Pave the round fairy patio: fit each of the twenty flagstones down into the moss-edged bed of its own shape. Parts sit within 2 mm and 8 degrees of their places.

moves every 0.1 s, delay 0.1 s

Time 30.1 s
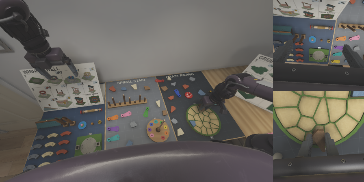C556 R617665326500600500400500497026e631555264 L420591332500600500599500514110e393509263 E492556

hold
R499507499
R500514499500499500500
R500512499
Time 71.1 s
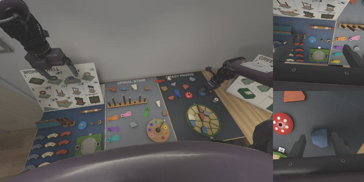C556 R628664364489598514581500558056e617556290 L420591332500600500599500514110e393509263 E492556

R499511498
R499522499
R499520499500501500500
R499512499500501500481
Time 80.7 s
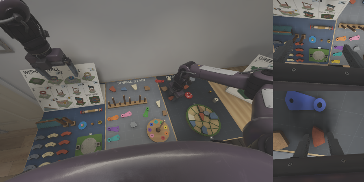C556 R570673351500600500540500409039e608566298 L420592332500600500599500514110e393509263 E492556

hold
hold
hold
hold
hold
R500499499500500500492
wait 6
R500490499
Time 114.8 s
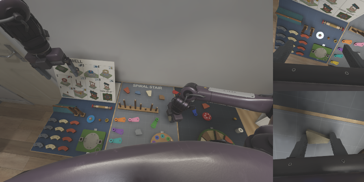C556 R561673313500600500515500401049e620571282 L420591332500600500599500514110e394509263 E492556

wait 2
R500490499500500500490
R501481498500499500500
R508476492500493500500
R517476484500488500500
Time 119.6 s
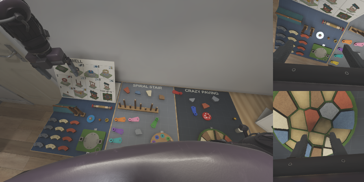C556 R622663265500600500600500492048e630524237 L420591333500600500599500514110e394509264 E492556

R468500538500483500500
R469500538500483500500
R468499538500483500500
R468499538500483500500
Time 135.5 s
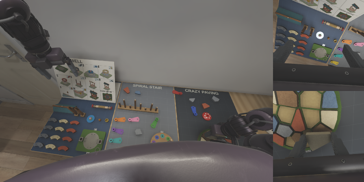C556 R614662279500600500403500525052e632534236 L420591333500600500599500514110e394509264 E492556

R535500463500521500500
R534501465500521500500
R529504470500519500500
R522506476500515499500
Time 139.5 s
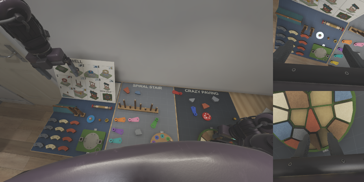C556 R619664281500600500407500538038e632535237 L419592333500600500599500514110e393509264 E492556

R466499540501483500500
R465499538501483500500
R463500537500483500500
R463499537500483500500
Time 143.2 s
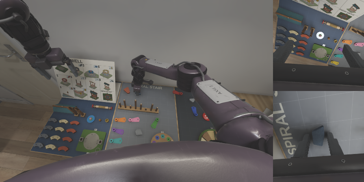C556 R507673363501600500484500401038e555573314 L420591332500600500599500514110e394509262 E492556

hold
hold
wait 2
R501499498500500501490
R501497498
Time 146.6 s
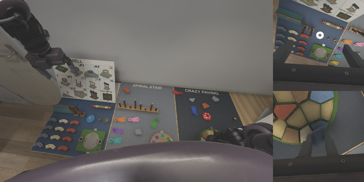C556 R600662265500600500432500426026e631532231 L420591333500600500599500514110e394509264 E492556

R507508479500504500500
R503508489500503500500
R501505496
hold
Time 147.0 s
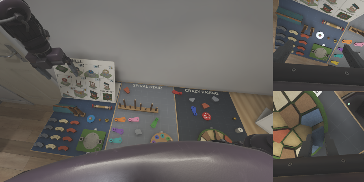C556 R603666256500600500427500431026e630530229 L420591333500600500599500514110e394509264 E492556

hold
hold
R499506499500501500500
R499512500
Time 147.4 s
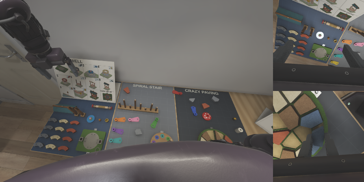C556 R604666255500600500427500432026e630530229 L420591333500600500599500514110e394509264 E492556

R500511500
R500507499500500500510
R500503499500500500507
R499501499
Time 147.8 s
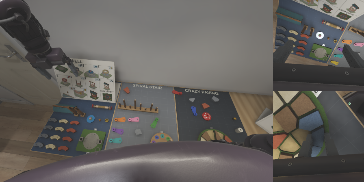C556 R604671255500600500426500432026e632534233 L419591333500600500599500514110e394509264 E492556

hold
hold
hold
hold
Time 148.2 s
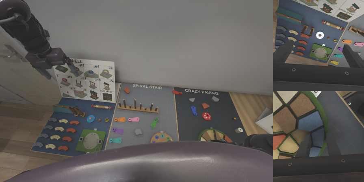C556 R604671255500600500426500432033e632534233 L420591333500600500599500514110e394509264 E492556

hold
R500490499
R500481501501499500510
R500482514501494499500
R501486529500489499500e501503501
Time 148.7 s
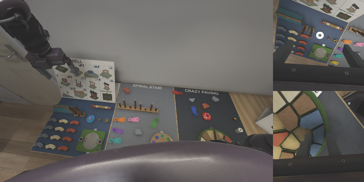C556 R604667256500600500427500432033e630531230 L419591333500600500599500514110e393509264 E492556

R502492543499487500500e506513512
R502497551500486500500e508520522
R502500554500486500500e508523527
R502500554500486500500
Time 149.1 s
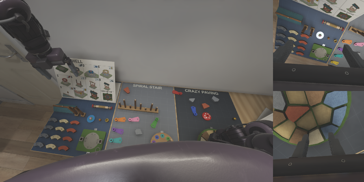C556 R604664274500600501441500419043e632535235 L420591333500600500599500514110e394509264 E492556

R502499554500486500500
R502499552500487500500
R502499553500487499500
R502499553500486499500
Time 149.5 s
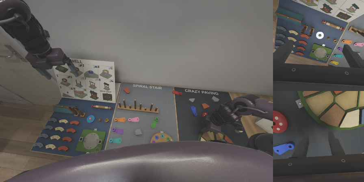C556 R606664298499600500460500408043e634545248 L420592333500600500599500514110e393509264 E492556

R502499553501486500500
R502499553501486500500
R502499553500486500500
R502498551500486500500
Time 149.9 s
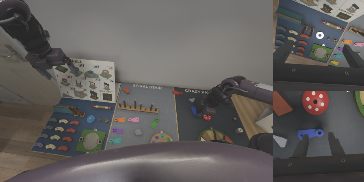C556 R607664322500600500480500402043e631554264 L420592332500600500599500514110e393509263 E492556

R501499543501487499500
R501500534501487499500
R501500522500489499500
R500500512500493500500
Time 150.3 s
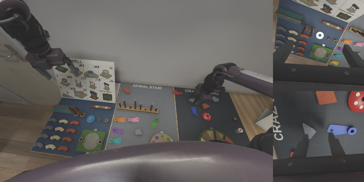C556 R608664342500600500502500400043e625560278 L420592332500600500599500514110e393509263 E492556

R500500505501496500500
hold
hold
hold
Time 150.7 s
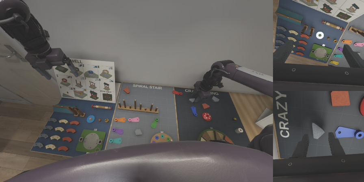C556 R608664346500600500509500400043e623561281 L420591332500600500599500514110e393509263 E492556

hold
R500512499500502500500
R500523499e492507512
R499520499500501500500e493507509
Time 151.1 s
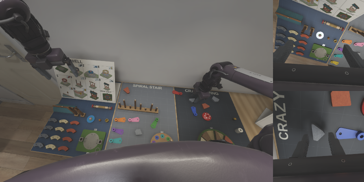C556 R608668345500600500507500400043e623562282 L420591332500600500599500514110e393509263 E492556

R499509500e496505505
R500503498
hold
hold
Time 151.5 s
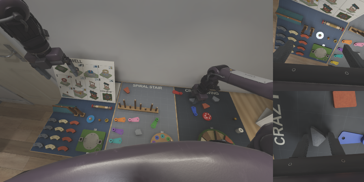C556 R608672346500600500507500400043e621563283 L420591332500600500599500514110e393509263 E492556

R499499498500500500481
hold
R500500499
hold
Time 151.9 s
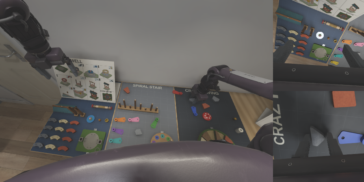C556 R608672346500600500507500400031e621563283 L420591332500600500599500514110e393509263 E492556

hold
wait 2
R499499499500500499490
hold
hold
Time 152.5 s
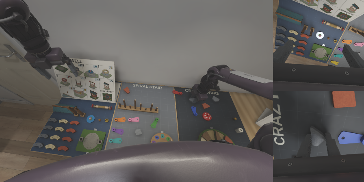C556 R608672346500600500507500400030e621563284 L420591332500600500599500514110e393509263 E492556

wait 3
R500490499
R500481497500499500500
R504477489500494500500
R508478479501487501500
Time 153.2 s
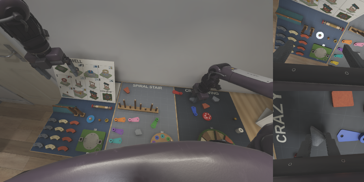C556 R608668345500600500507500400030e622562282 L420591332500600500599500514110e393509263 E492556

R514485467500479501500
R517492458500473500500
R518497455500468500500
R518499456500465500500
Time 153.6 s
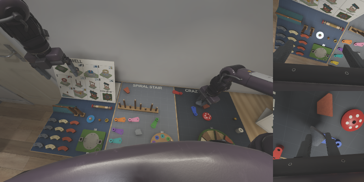C556 R614662332500600500537500407030e629555269 L420591332500600500599500514110e393509263 E492556

R518499456500464500500
R518499455500464500500
R518499455500464500500
R518499455500464500500
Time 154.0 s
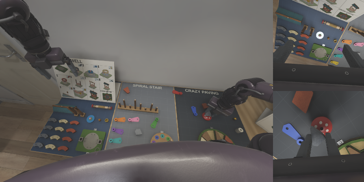C556 R622661313500600500580500440030e633548253 L420591332500600500599500514110e393509263 E492556

R518500455500464500500
R518500457500465500500e498485474
R515502464500469500500e498489478
R511504472500474500500e498491488
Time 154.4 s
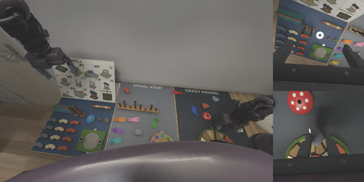C556 R631662293500600500600500490030e633540240 L419591333500600500599500514110e393509264 E492556

R507506481500482500500
R503505490500490500500
R501502496500495500500
hold
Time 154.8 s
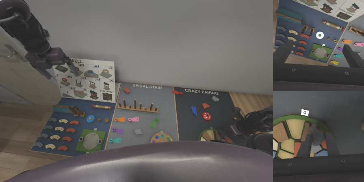C556 R634664285500600500598500519030e633537237 L419591333500600500599500514110e394509264 E492556

hold
R499505499
R499510499500500499500
R499510500
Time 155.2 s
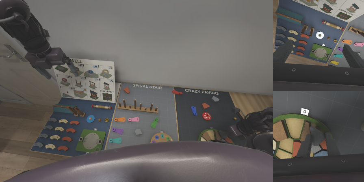C556 R634666285500600500598500521030e633538237 L419591333500600500599500514110e394509264 E492556

R500507499500500500510
R500503499501499500507
hold
R499499498500500500500
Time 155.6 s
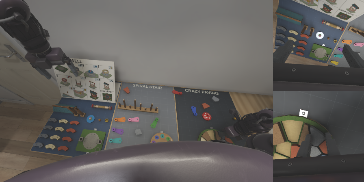C556 R634669285500600500598500522030e633539239 L419591333500600500599500514110e393509264 E492556

R499499499
hold
hold
hold
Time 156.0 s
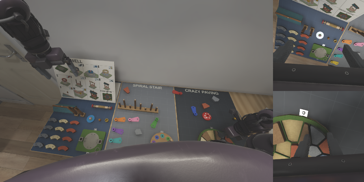C556 R634669285500600500598500522037e633539240 L419591333500600500599500514110e393509264 E492556

hold
R499490499
R499482501500502500513
R497484514500508500500
R494491529500516500500
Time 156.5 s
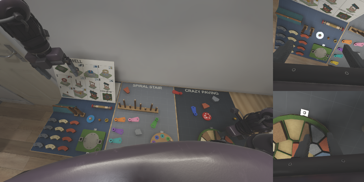C556 R634665285500600500598500520037e633537237 L419591333500600500599500514110e393509264 E492556

R492497540500526500500
R491499547500534500500
R490499548500540500500
R490499548500544500500
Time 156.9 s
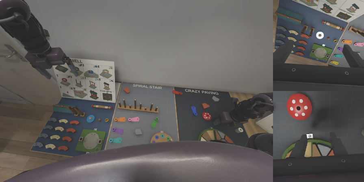C556 R631663302500600500599500483050e634544246 L419591333500600500599500514110e394509264 E492556

R491499548500545500500
R491498546500544500500
R491499539500539499500
R493500531500532499500
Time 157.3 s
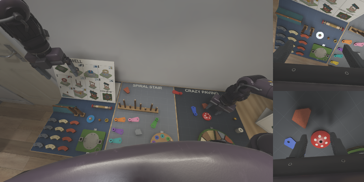C556 R628663324499600500566500425050e632552261 L419591332500600500599500514110e393509263 E492556

R496501520500522500500e493506520
R497500510500513500500
R499499505
hold
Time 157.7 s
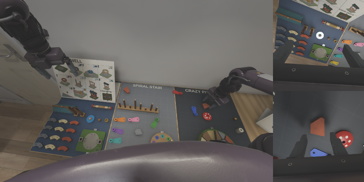C556 R626663334500600500535500406050e629555270 L420591332500600500599500514110e393509263 E492556

R500499498501500500500
hold
R499499499
R499501499
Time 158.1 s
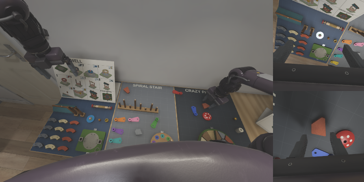C556 R626663334500600500534500406050e629555270 L420591332500600500599500514110e393509263 E492556

R500511499
R500521499
R500519499
R500511498
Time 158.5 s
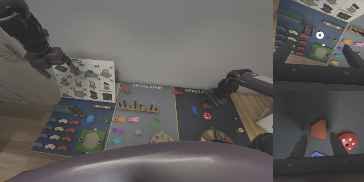C556 R626669334500600500534500406050e628557272 L420591332500600500599500514110e394509263 E492556

R499503498
hold
hold
R499499499500500500481
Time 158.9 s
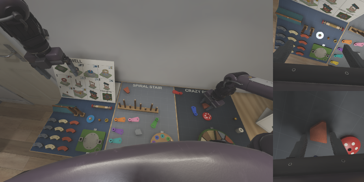C556 R626672334500600500534500406050e627558273 L420591332500600500599500514110e393509263 E492556

hold
hold
R500499499
hold
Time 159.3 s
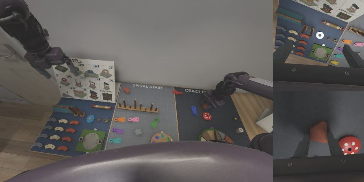C556 R626672334500600500534500406037e627558273 L420591332500600500599500514110e393509263 E492556

hold
R499499499500500499491
hold
R499499499500500500500
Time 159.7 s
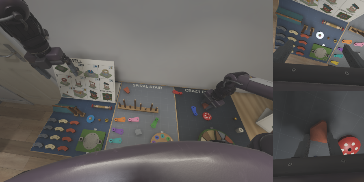C556 R626672334500600500534500406037e627558273 L420591332500600500599500514110e393509263 E492556

hold
hold
R499490499
R499480497
